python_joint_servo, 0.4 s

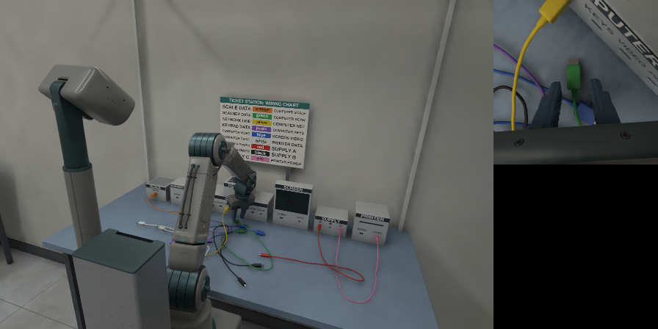R joints -10 27 -11 102 25 43 -66, 599 52 39, 17 20 -96, 75 -66 0, 31. Torso joints 394. Base. Camera -502 -355 701, 89 30 -33, 33 -94 3
arm.servo_j([-0.167, 0.475, -0.198, 1.785, 0.431, 0.757, -1.146])
arm.gripper.move(0.031)
torso.move(0.394)
base.move(0.000, 0.000, 0.000)

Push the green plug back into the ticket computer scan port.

arm.servo_j([-0.217, 0.520, -0.224, 1.755, 0.396, 0.759, -1.048])
